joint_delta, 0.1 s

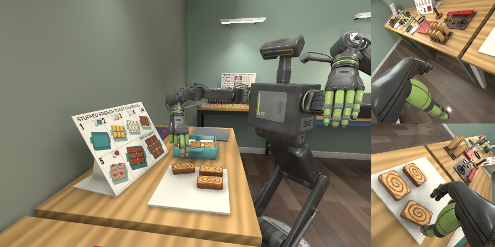R joints 95 23 -95 67 113 -56 -31, 586 -29 963, 0 0 -100, 35 94 -1, 67, tips 15 6 124, 24 87 125, 6 88 125, -10 40 66, -22 39 59. L joints 108 82 -63 128 83 -109 63, 352 370 1140, 1 0 -100, -91 -42 -1, 96, tips 15 12 123, 21 -106 124, 4 -106 125, -13 -107 122, -28 -104 102. Torso joints 386. Base. Camera 954 623 1247, -49 -84 -23, -86 51 0

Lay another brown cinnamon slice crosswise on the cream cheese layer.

R473502498504485521495501i500500500m500500500r500500499l500500500 L500501500500500500499500 B500500500
